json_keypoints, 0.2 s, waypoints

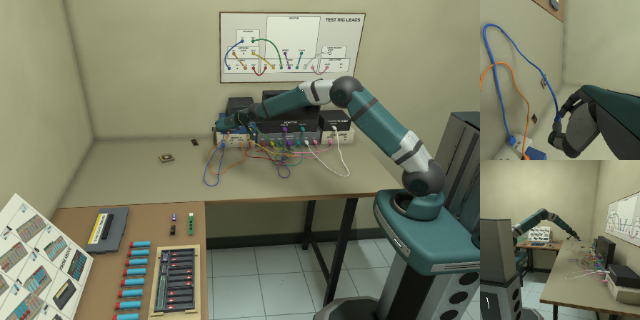R 611 -561 992, 3 -77 -64, 100 2 3, 5, tips 18 33 107, 19 59 108, 6 45 63. Base. Camera 695 767 1633, -10 -85 -51, -99 11 2
{"arm": {"points": [607.5, -469.0, 1068.8, 599.0, -561.1, 991.3, 623.5, -560.6, 992.0], "thumb": [18.2, 32.7, 106.6], "index": [18.5, 59.1, 108.3], "middle": [6.2, 45.3, 62.5]}, "base": [0.0, 0.0, 0.000]}

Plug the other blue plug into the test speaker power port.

{"arm": {"points": [602.9, -473.9, 1070.1, 596.2, -566.6, 993.4, 617.1, -566.2, 994.0], "thumb": [19.0, 40.7, 102.5], "index": [20.1, 50.1, 103.2], "middle": [6.8, 45.4, 63.2]}, "base": [-0.9, 0.0, 0.000]}
